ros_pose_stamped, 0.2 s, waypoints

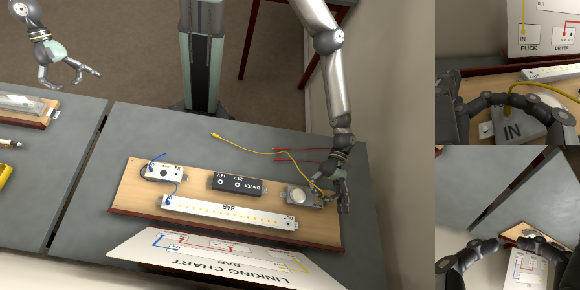R 476 -347 1064, 44 31 -84, -69 72 -10, 22, tips 0 -21 129, 23 103 129, 0 19 131, -23 103 129. L 667 568 931, 93 -30 -22, -31 -95 -1, 0, tips 0 11 128, 23 -78 145, 0 -6 131, -23 -77 146. Base. Camera 937 196 1722, -46 -2 -89, -16 99 6
right_pose: {position: {x: 0.4758, y: -0.3473, z: 1.0639}, orientation: {x: -0.372, y: 0.884, z: 0.062, w: 0.277}}
right_gripper: {position: 0.0225}
right_thumb: {thumb_x: 0.0000, thumb_y: -0.0208, thumb_z: 0.1291}
right_index: {index_x: 0.0230, index_y: 0.1025, index_z: 0.1291}
right_middle: {middle_x: 0.0000, middle_y: 0.0193, middle_z: 0.1308}
right_ring: {ring_x: -0.0230, ring_y: 0.1025, ring_z: 0.1290}
left_pose: {position: {x: 0.6670, y: 0.5679, z: 0.9308}, orientation: {x: 0.770, y: -0.125, z: 0.618, w: 0.095}}
left_gripper: {position: 0.0000}
left_thumb: {thumb_x: 0.0000, thumb_y: 0.0111, thumb_z: 0.1285}
left_index: {index_x: 0.0230, index_y: -0.0776, index_z: 0.1454}
left_middle: {middle_x: 0.0000, middle_y: -0.0061, middle_z: 0.1313}
left_ring: {ring_x: -0.0230, ring_y: -0.0768, ring_z: 0.1456}
base: {forward: 0.0000, left: 0.0000, turn_left: 0.000}

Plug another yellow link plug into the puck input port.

right_pose: {position: {x: 0.4765, y: -0.3471, z: 1.0636}, orientation: {x: -0.372, y: 0.884, z: 0.062, w: 0.276}}
right_thumb: {thumb_x: 0.0000, thumb_y: -0.0213, thumb_z: 0.1290}
right_index: {index_x: 0.0230, index_y: 0.1030, index_z: 0.1295}
right_middle: {middle_x: 0.0000, middle_y: 0.0194, middle_z: 0.1308}
right_ring: {ring_x: -0.0230, ring_y: 0.1024, ring_z: 0.1292}
left_pose: {position: {x: 0.6637, y: 0.5680, z: 0.9184}, orientation: {x: 0.773, y: -0.124, z: 0.614, w: 0.095}}
left_thumb: {thumb_x: 0.0000, thumb_y: -0.0069, thumb_z: 0.1165}
left_index: {index_x: 0.0230, index_y: -0.0775, index_z: 0.1455}
left_middle: {middle_x: 0.0000, middle_y: 0.0219, middle_z: 0.1073}
left_ring: {ring_x: -0.0230, ring_y: -0.0765, ring_z: 0.1457}
base: {forward: -0.0001, left: -0.0001, turn_left: 0.000}
